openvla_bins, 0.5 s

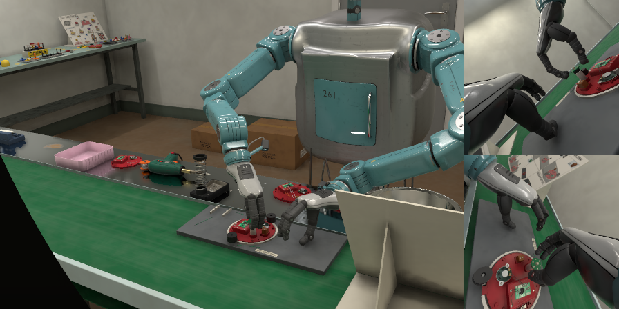R 50 156 1145, 6 93 36, 24 34 -91, 35, tips 15 19 124, 24 69 125, 7 69 125. L 142 190 1096, -44 90 -6, 65 37 67, 59, tips 16 -10 121, 24 -84 125, 7 -84 126. Base. Camera 624, -6 -93 -36

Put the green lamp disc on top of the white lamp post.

128 120 125 128 128 128 93 128 129 128 128 128 128 128 128 128 128 128 128 128 128 128 193 128 128 128 128 128 128 128 128 128 128 128 128
